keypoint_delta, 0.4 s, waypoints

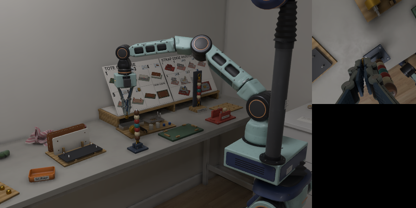R -147 492 1475, 1 100 -1, 95 0 31, 3. Base. Camera 677, 0 30 95, 100 1 0

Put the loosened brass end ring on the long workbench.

R476588519504500498492501504
